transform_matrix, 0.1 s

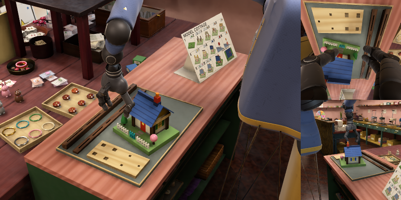R 638 159 201, 4 -11 -99, 97 -23 6, 70, tips 0 -47 176, 15 45 178, -15 45 178. Camera 95 1303 1107, 27 -78 -57, -94 -33 0
matrix: 0.234 0.971 0.040 0.638 0.967 -0.229 -0.113 0.159 -0.101 0.065 -0.993 0.201; gripper: 0.070; thumb: 0.000 -0.047 0.176; index: 0.015 0.045 0.178; middle: -0.015 0.045 0.178

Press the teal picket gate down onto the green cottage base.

matrix: 0.235 0.971 0.040 0.640 0.967 -0.229 -0.112 0.162 -0.100 0.065 -0.993 0.202; middle: -0.015 0.046 0.178
